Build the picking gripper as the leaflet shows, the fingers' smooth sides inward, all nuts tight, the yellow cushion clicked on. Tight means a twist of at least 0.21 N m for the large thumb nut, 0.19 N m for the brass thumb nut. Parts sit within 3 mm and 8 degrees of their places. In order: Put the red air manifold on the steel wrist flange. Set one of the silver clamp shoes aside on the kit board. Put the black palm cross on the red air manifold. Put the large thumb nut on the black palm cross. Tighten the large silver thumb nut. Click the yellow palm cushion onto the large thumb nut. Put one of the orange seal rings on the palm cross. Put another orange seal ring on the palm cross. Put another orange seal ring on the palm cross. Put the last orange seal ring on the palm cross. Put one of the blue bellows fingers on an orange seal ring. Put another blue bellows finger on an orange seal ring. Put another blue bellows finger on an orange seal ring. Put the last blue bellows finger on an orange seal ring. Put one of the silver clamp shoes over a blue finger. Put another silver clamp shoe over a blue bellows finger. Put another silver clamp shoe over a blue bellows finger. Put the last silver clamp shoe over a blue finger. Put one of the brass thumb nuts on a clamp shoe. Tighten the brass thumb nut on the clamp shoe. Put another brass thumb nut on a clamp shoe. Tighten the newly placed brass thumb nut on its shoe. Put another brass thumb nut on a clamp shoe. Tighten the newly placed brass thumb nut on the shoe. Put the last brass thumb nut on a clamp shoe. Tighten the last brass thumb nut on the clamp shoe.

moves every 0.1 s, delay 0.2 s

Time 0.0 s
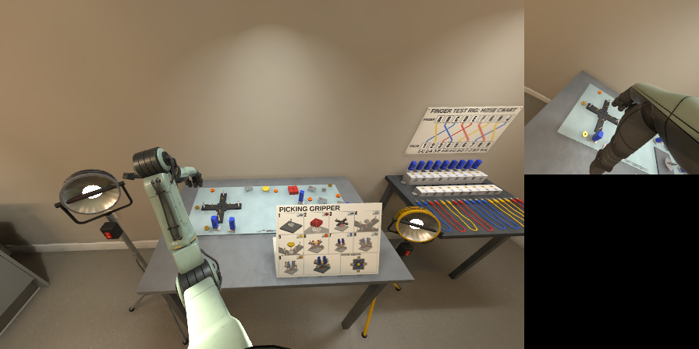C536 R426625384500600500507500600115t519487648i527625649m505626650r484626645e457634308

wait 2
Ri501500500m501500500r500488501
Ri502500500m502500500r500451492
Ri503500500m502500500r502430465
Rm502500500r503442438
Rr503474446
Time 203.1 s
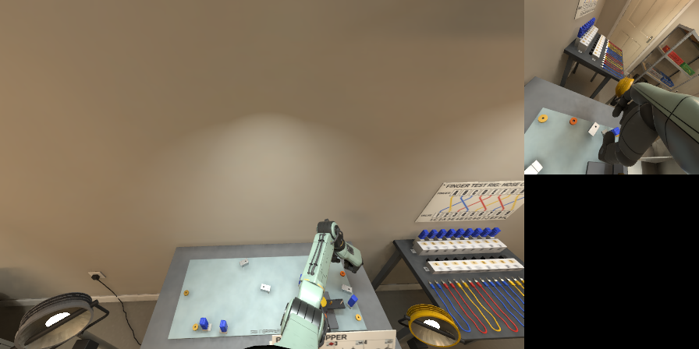C536 R596715366498600499597502476021t522529628i523584630m508553590r487548580e527654293

R517515514501493499500
R509514507
R503510502501499499500
hold
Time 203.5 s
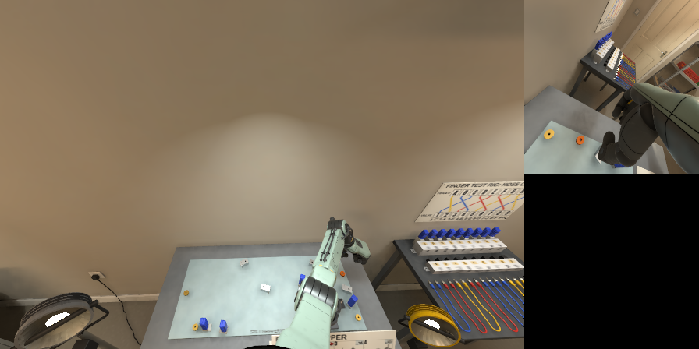C536 R609720375499600499600501491021t522529628i523584630m508553590r487548580e535644302

hold
R499500500501500500500
hold
hold
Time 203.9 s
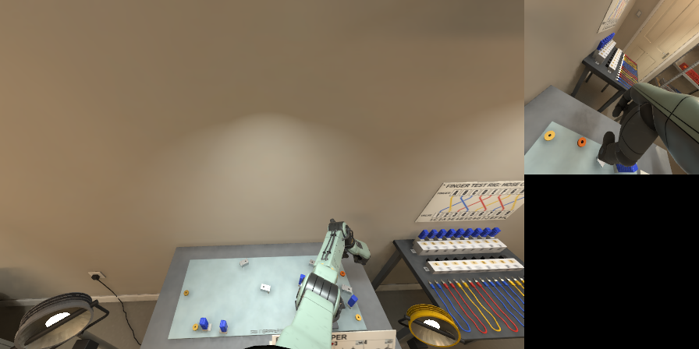C536 R610723376500600499600500492021t522529628i523584630m508553590r487548580e537643303

hold
R500503500e500503500
R500509500e500509500
R500516500e500516500
R500521500e500519500
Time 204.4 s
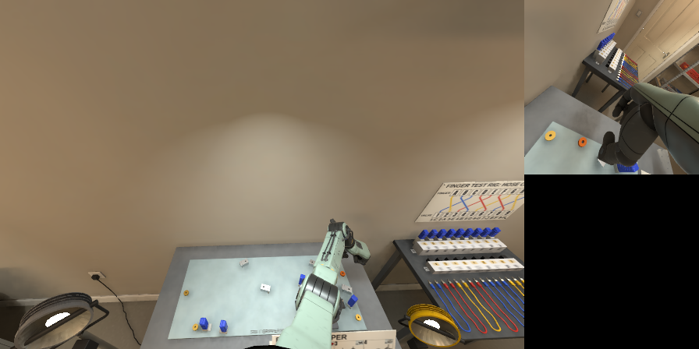C536 R610723376500600500600500493021t522529628i523584630m508553590r487548580e536643302

R500526500e501518502
R500523501e501518502
R500521500e500520501
R500521500e500521500
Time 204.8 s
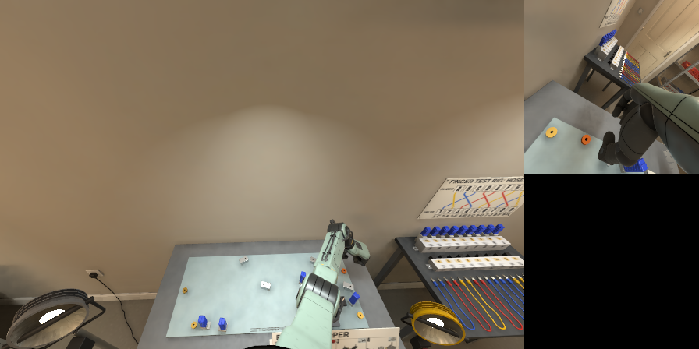C536 R610724376500600500600500492021t522529628i523584630m508553590r487548580e537643303

R500521500e500522499
R500521500e500522500
R499521500e500522499
R500520500e499522499
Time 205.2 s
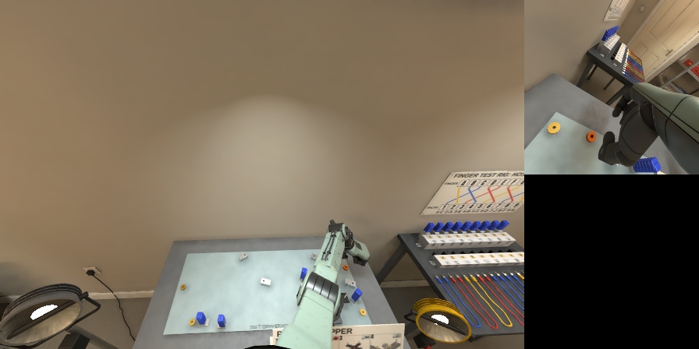C536 R610724376500600500600500492021t522529628i523584630m508553590r487548580e537642303

R500521500e500522500
R500522500e500521500
R500521500e500521500
R500518500e499522499
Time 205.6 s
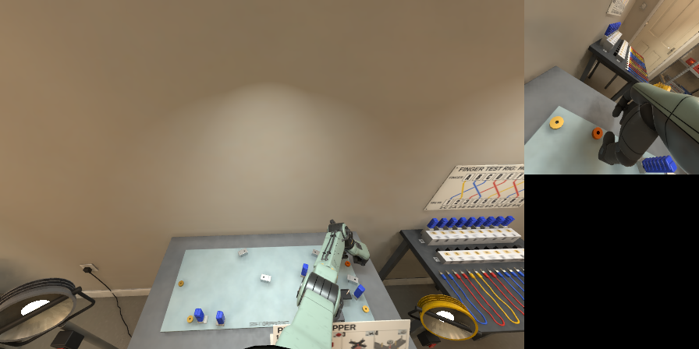C536 R610724376500600500600500492021t522529628i523584630m508553590r487548580e537642303

R500514500e498524497
R499508500e499516498
hold
R500500500
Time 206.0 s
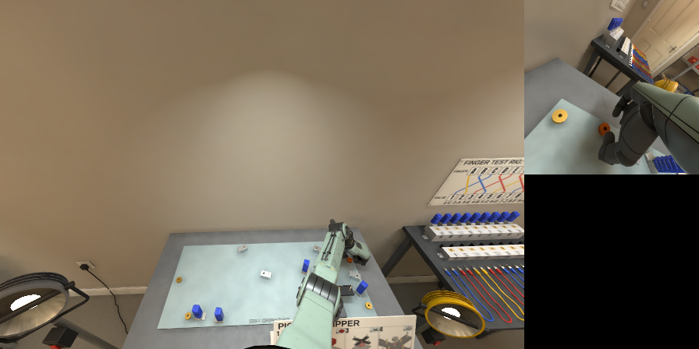C536 R610723376500600500600500492021t522529628i523584630m508553590r487548580e536643302

hold
hold
hold
R500506500
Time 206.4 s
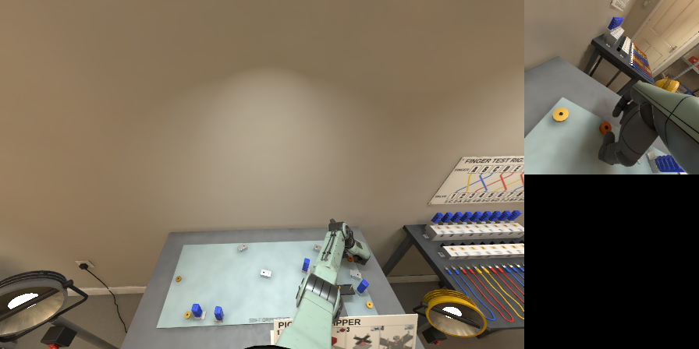C536 R610723376500600500600500492021t522529628i523584630m508553590r487548580e536643302

R500512500
R500513500
R500511500
R500506500
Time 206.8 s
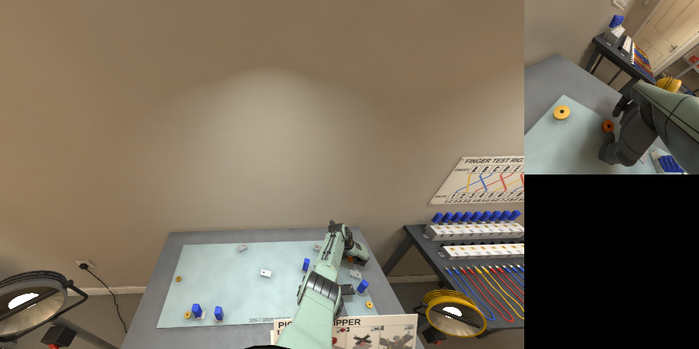C536 R610726376500600500600500492021t522529628i523584630m508553590r487548580e537642303

hold
hold
Rt500502500i500498500
Rt500505500i500495500
hold
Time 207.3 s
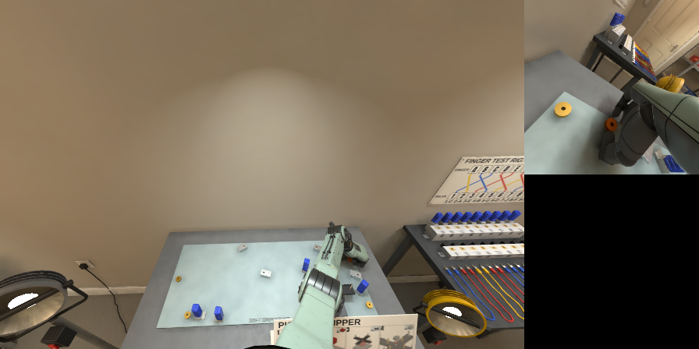C536 R610728376500600500600500492021t522529628i523584630m508553590r487548580e538640305

Ri500495500
Ri500495500
Rt500501500i501495500
Rt500502500i501495500
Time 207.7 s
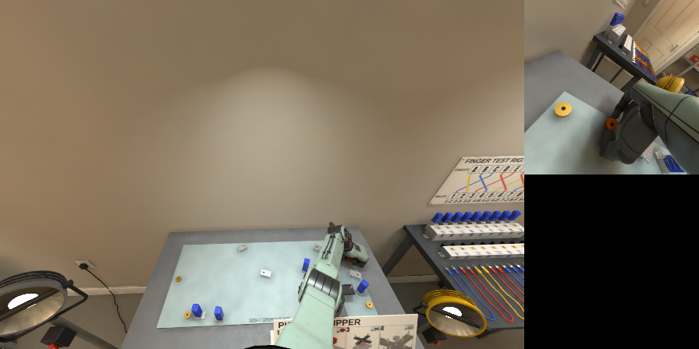C536 R610728376500600500600500492013t522533629i523578630m508553590r487548580e538640305

Rt500503500i500495500
Rt500500499i500499500
Rt500502499i500498498m500500498r500500498
Rt501503498i501497497m500499496r500500496
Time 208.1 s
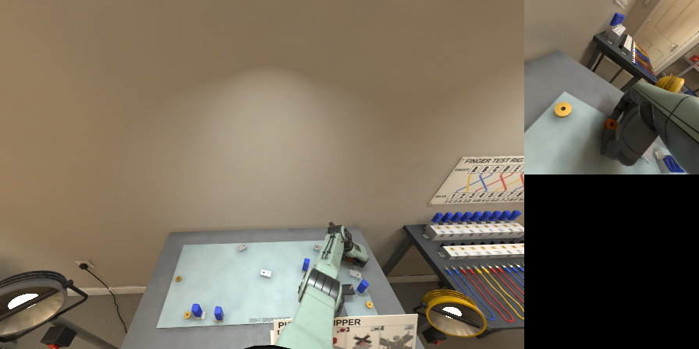C536 R610728376500600500600500492009t522535629i524574631m508553590r487548580e538640305

Ri501497498
Rt501504499i501495499m500500496r500500496
Rt500503499m500500496r500500497
R500499500m500500496r500500497
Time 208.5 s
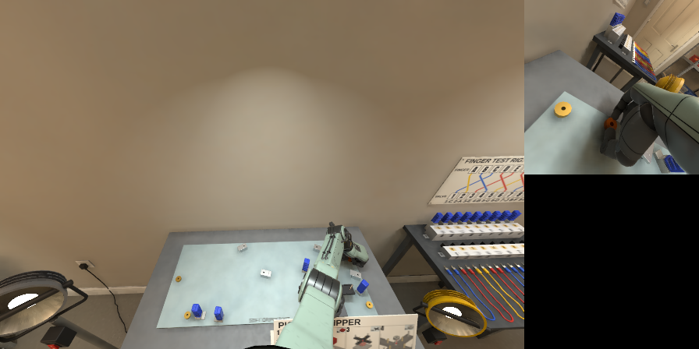C536 R610728376500600500600500492008t523536628i524574630m508552586r487548576e538640305

R500495500m500500496r500501497e500496499
R500489500e500489499
R500482500m500500496r500501497e500483499
R500477499e499482498
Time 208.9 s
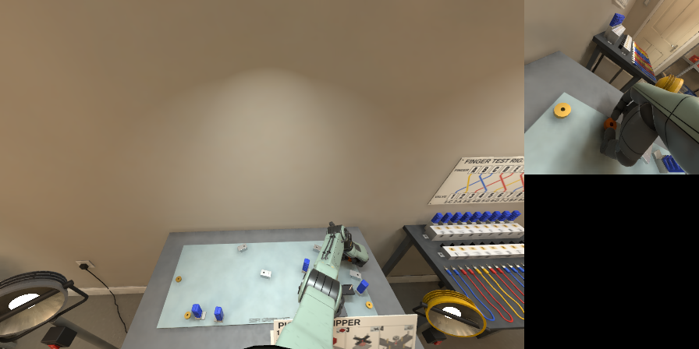C536 R610728376500600500600500492008t523536629i524574631m508552581r487549572e538641304

R500474499m500501497r500501497e498483497
R500477500e499481498
R499480500e500480500
R500480500t499503499m500501499r500501499e500479500
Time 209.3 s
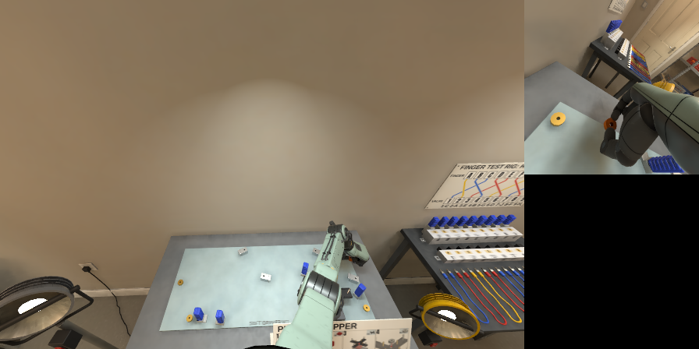C536 R610726376500600500600500492008t523536629i524574631m508553577r487550569e537643304

R500480500e500479500
R500480500e500479500
R500480500e500480500
R500480500e500480500
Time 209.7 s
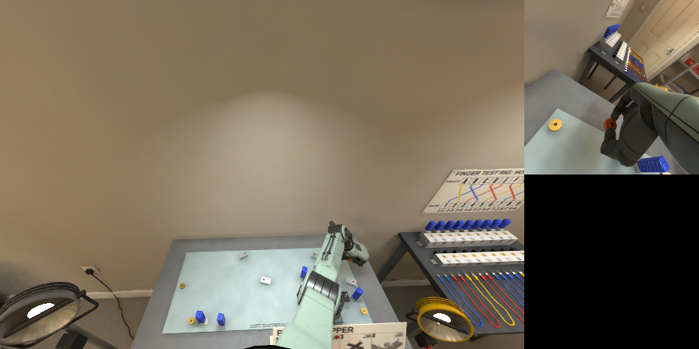C536 R610726376500600500600500492009t522536629i524574631m508554576r487551567e537643303

R500480500e500480500
R500480500e500480500
R500481500e500480500
R499481500e500480500
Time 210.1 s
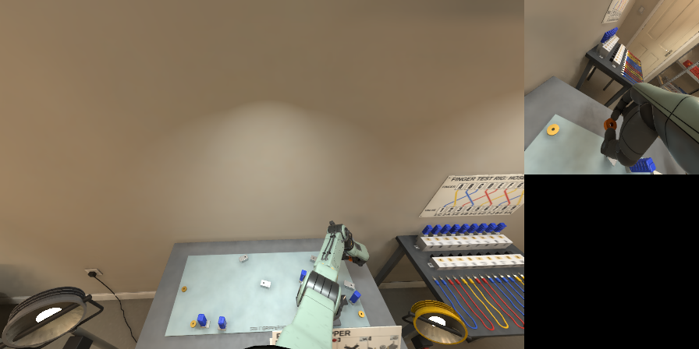C536 R610726376500600500600500492009t522536629i524574631m508554576r487551567e537643303

R500483500e501477502
R500490500e502479503
R500496500e501489502
hold
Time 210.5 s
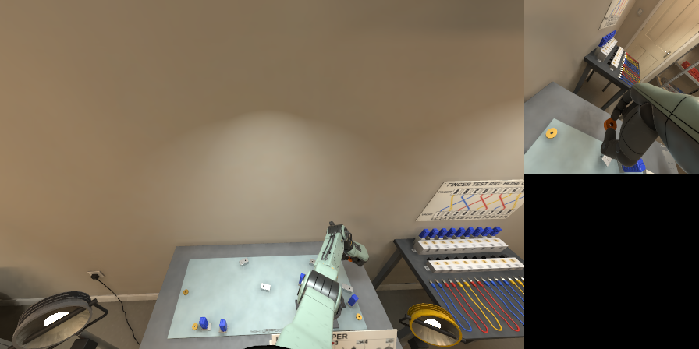C536 R610727376500600500600500492009t522536629i524574631m508554576r487551567e537642304

hold
R498492497500502500500
R494485493500504500500
R488485485500508500500
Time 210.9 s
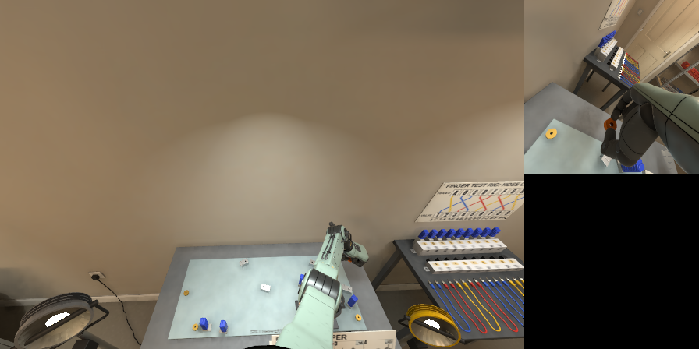C536 R609728375500600500600500492009t522536629i524574631m508554576r487551567e538641304

R483488478500512500500
R479492474500516500500
R477495472499518500500
R476498470499518501500
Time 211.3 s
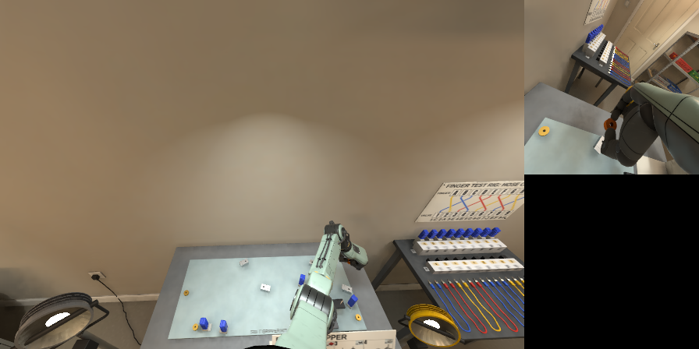C536 R604722368500600501598500478009t522536629i524574631m508554576r487551567e532649298

R476500470499518501500
R476502469499518501500
R476502469499518500500
R476505469499518500500
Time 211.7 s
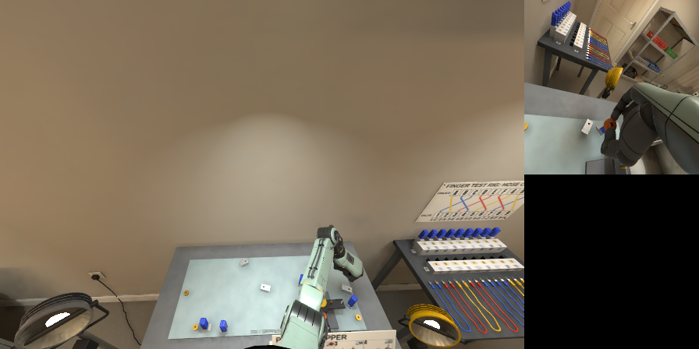C536 R593721355500600501588500452009t522536629i524574631m508554576r487551567e525656290

R477508470499518501500
R477514470499518501500
R477521472499518501500
R482529478499513501500
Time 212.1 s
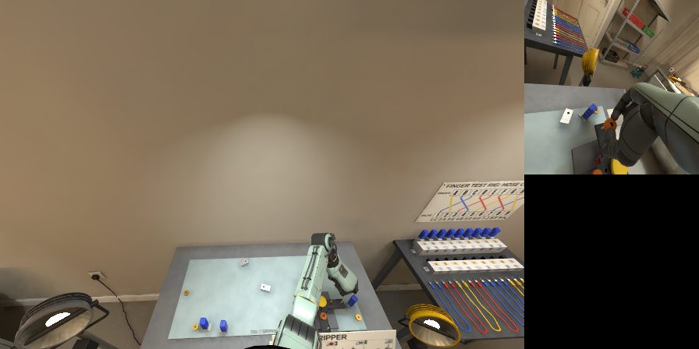C536 R583723342500600501572501431009t522536629i524574631m508554576r487551567e521661283

R490532487499508501500
R495528494499504501500
R499519498
R499510499500500500500
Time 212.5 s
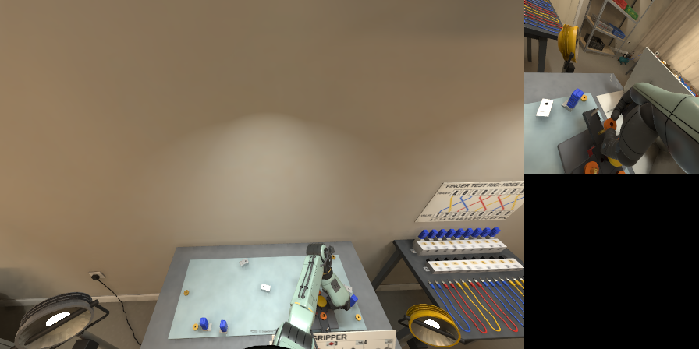C536 R577736334500600500559500419009t522536629i524574631m508554576r487551567e518663280

hold
R500500500
hold
hold
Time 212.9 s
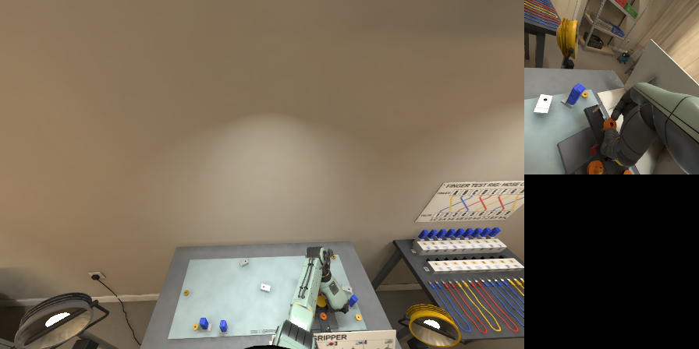C536 R576740334500600500559500419009t522536629i524574631m508554576r487551567e519662281

hold
R499500500501500500500
R499499500504500501500
R499500500504500501500
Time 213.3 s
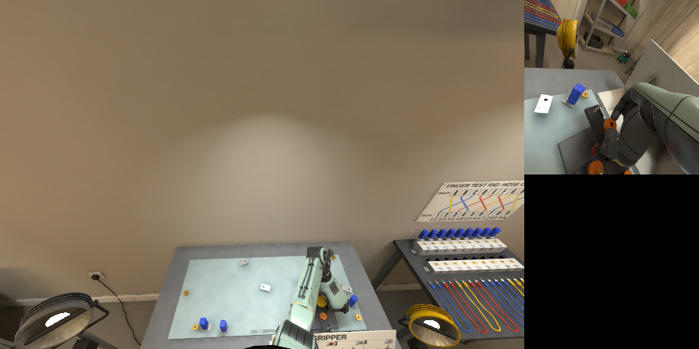C536 R576740334500600500559500419009t522536629i524574631m508554576r487551567e519662281

R500503499502500501500
R500504500
R500505501
R500505501
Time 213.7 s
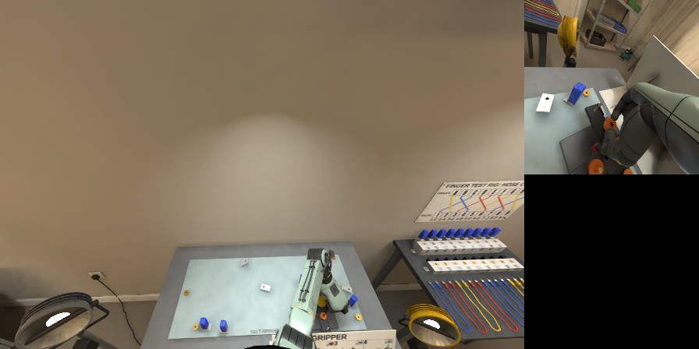C536 R576741334498600505559505419009t522536629i524574631m508554576r487551567e518663279

R500505500
R500504500
R500504500
R500505500
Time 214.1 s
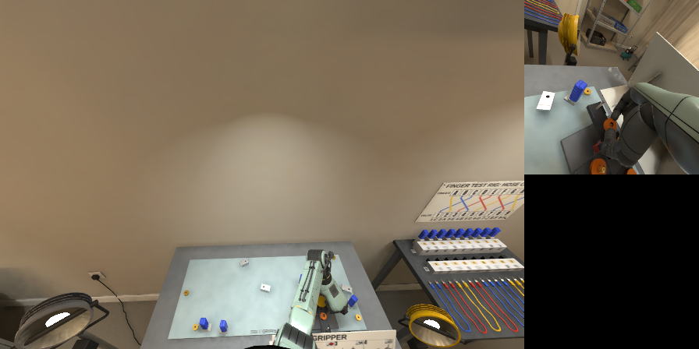C536 R576743334498600504559505419009t522536629i524574631m508554576r487551567e518663279

R500505500
R500505500
R500505500
R500505500
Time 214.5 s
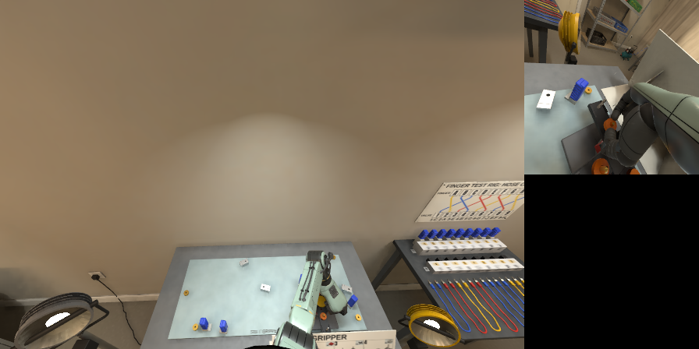C536 R576745334498600505559505419009t522536629i524574631m508554576r487551567e519663280

R500505500
hold
hold
Rt501502499i500497498
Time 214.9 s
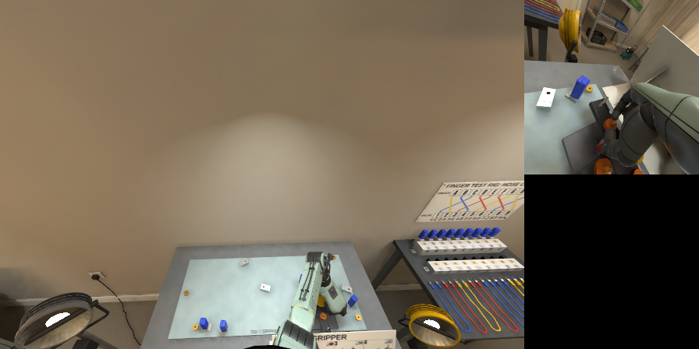C536 R576747334498600504559505419009t522536629i524574631m508554576r487551567e519662280

Rt500501500i500499500
R500499500t500499500i500501500
hold
R500499499t500499500i500501500
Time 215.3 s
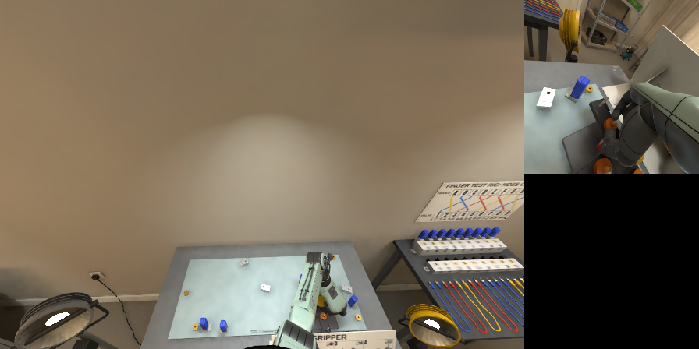C536 R576747334498600505559505419009t522536629i524574631m508554576r487551567e519662280

R500498499t500499500i500501500
R500492500t500496500i500503500
R500486501t500495500i499506499m500499504r500499503
R500478500t500497500m500499507r500497507
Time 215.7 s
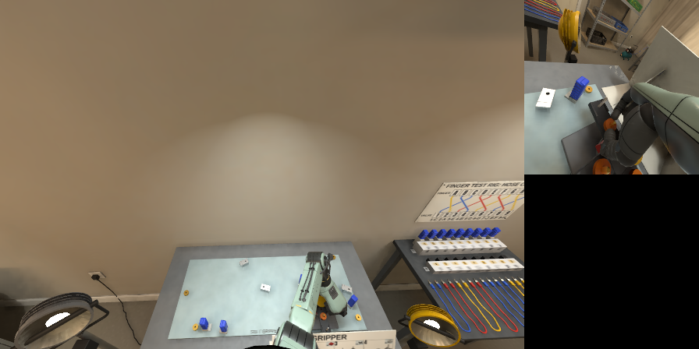C536 R576746334498600504559505419012t522534629i524576631m508554576r487551567e519663280

R500473500t500500499m500500507r500497508
R500475500t500501500m500500507r500499507
R500481500t500501500m500500506r500500505
R500490500m500499505
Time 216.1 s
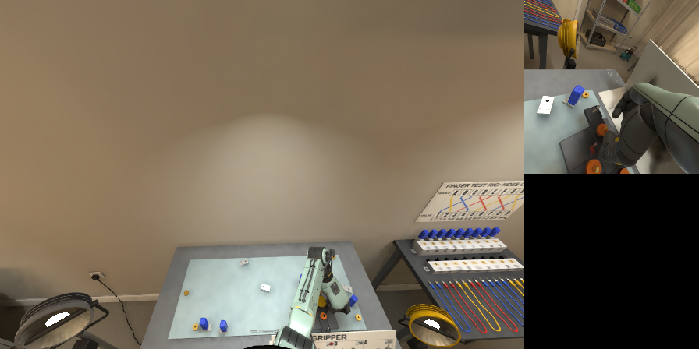C536 R576736334498600505559505419018t522530629i523582630m508553583r487548575e518664278

Rr500500502
Rm500500502
hold
Ri500500501
Rt501497505i499504507
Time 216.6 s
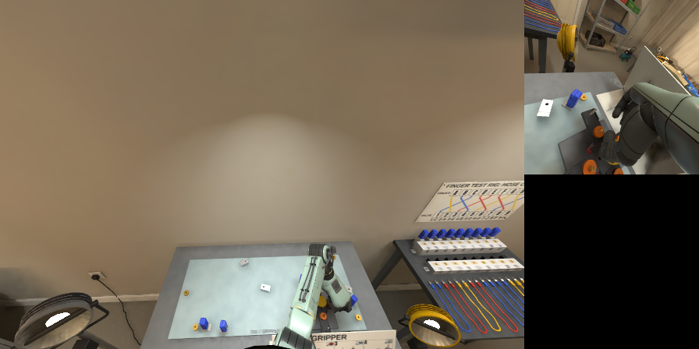C536 R576732334498600505559505419017t522531629i523582630m508553589r487548579e517664277

Rt500486515i497517517
Rt502471519i497533517
Rt500464513i498532510
Rt498471503i500523500
Rt496485498
